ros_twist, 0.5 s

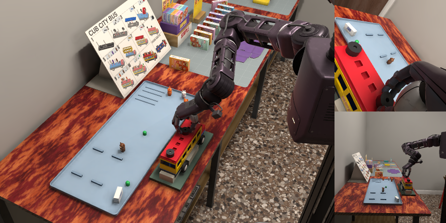R 399 -133 123, 1 0 -100, 100 2 1, 19, tips 13 22 105, 21 53 105, 6 54 106, -9 36 47, -18 35 43. Base. Camera 370 767 987, 7 -75 -66, -100 -10 0

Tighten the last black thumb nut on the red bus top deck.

twist: {linear: {x: 0.000, y: 0.000, z: 0.000}, angular: {x: 0.00, y: 0.00, z: 0.00}}
gripper: {position: 0.026}
thumb: {thumb_x: -0.004, thumb_y: -0.035, thumb_z: 0.007}
index: {index_x: 0.003, index_y: 0.022, index_z: 0.004}
middle: {middle_x: 0.001, middle_y: 0.022, middle_z: 0.005}
ring: {ring_x: 0.000, ring_y: 0.000, ring_z: 0.000}
little: {little_x: 0.000, little_y: 0.000, little_z: 0.000}
cmd_vel: {linear: {x: 0.000, y: 0.000}, angular: {z: 0.000}}
